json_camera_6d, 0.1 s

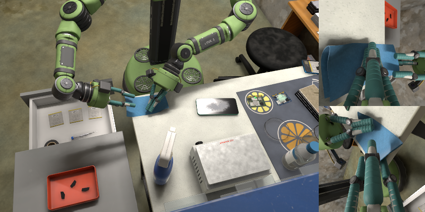R -105 -15 889, 85 18 50, -16 98 -8, 31. L -34 8 895, -49 87 10, -26 -4 -96, 2. Camera 1051, 5 -51 -86
{"right": {"position": [-0.105, -0.015, 0.889], "rotation": [0.502, 0.012, -0.865, -0.161, 0.984, -0.080], "gripper": 0.031}, "left": {"position": [-0.034, 0.008, 0.895], "rotation": [0.832, 0.498, -0.247, -0.264, -0.036, -0.964], "gripper": 0.002}}

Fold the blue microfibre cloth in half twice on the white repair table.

{"right": {"position": [-0.102, -0.014, 0.891], "rotation": [0.501, 0.013, -0.865, -0.162, 0.984, -0.079], "gripper": 0.027}, "left": {"position": [-0.034, 0.009, 0.896], "rotation": [0.832, 0.497, -0.247, -0.265, -0.035, -0.963], "gripper": 0.000}}
